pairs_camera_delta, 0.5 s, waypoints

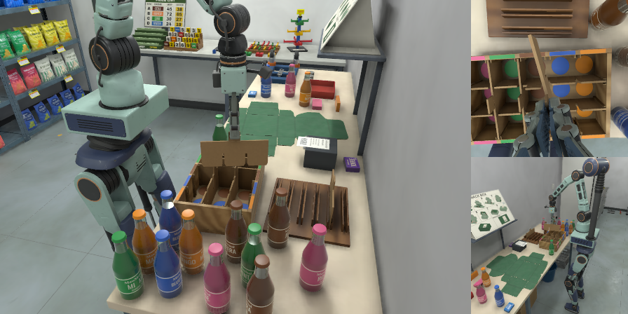R -2 -70 897, 2 86 51, 2 51 -86, 3. Base. Camera 655, 0 -86 -52

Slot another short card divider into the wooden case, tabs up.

position x=-35 y=+23 z=+22 rotation rx=+0.0 ry=+9.6 rz=+6.3 grip=-3
